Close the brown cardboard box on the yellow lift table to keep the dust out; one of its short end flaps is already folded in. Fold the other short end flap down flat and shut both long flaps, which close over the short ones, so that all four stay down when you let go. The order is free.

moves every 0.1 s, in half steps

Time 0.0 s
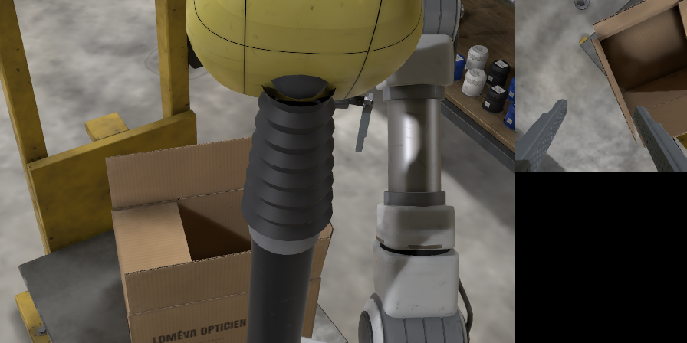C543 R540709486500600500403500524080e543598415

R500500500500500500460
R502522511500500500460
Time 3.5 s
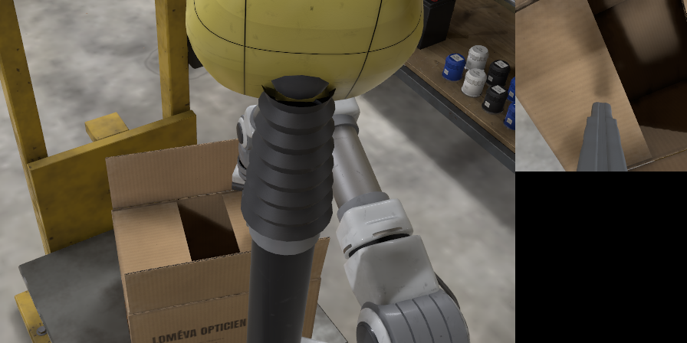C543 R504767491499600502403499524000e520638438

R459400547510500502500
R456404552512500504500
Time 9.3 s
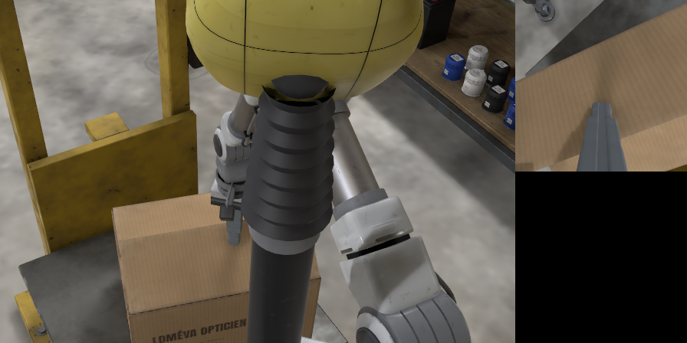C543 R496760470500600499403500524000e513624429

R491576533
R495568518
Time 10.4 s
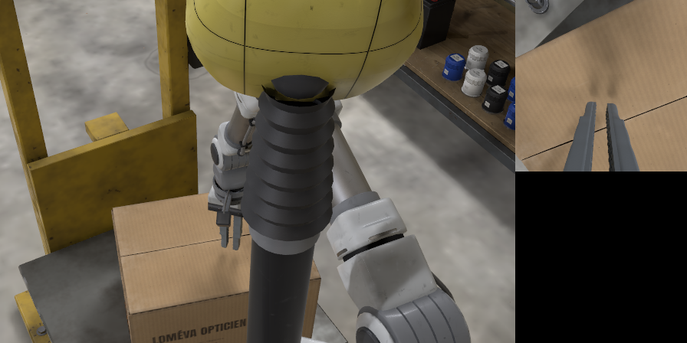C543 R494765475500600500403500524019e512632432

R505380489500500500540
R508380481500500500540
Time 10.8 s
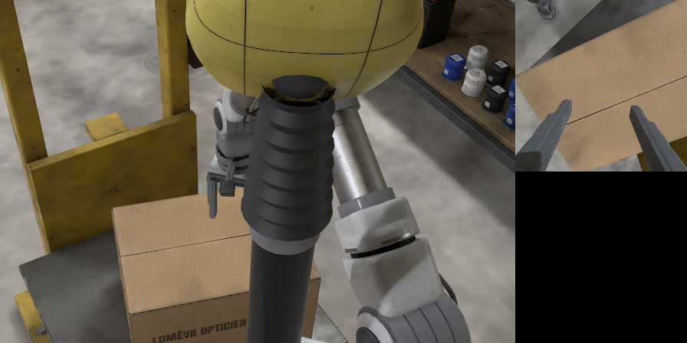C543 R496744471499600501403499524077e516614423

hold
R501496498
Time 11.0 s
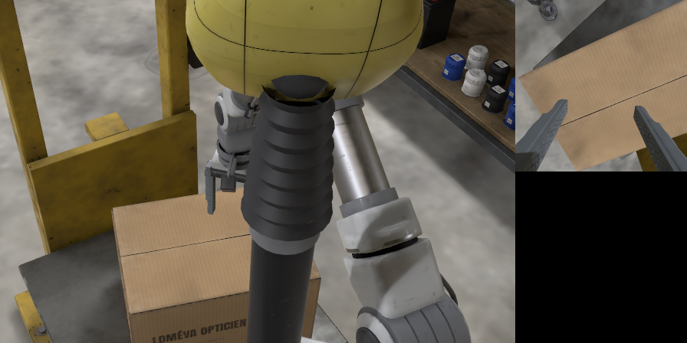C543 R496742471500600500403499524080e517611421

hold
hold
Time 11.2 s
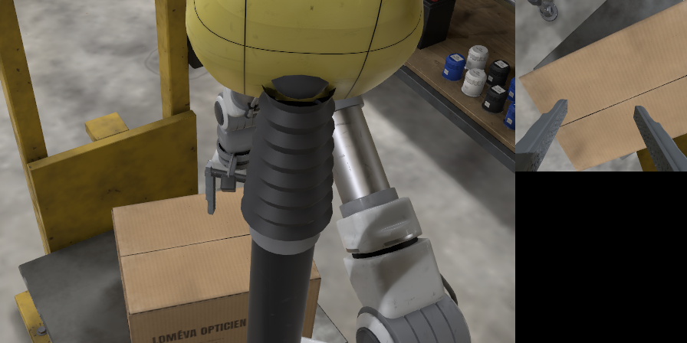C543 R496742471500600500403500524080e517611421

hold
hold
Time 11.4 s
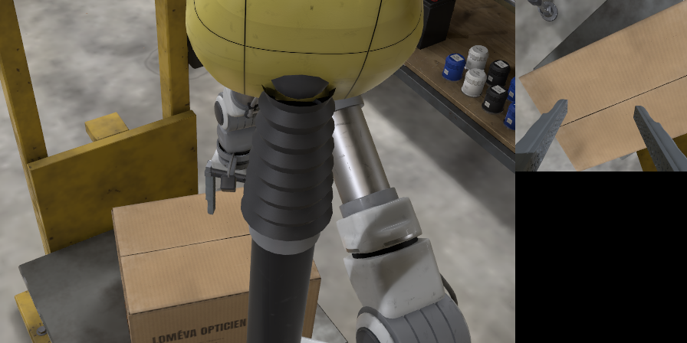C543 R496742471500600500403500524080e517611421

hold
hold
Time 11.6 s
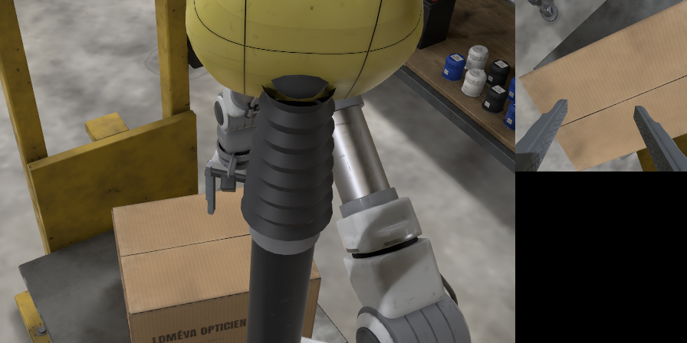C543 R496742471500600500403500524080e517611421

done
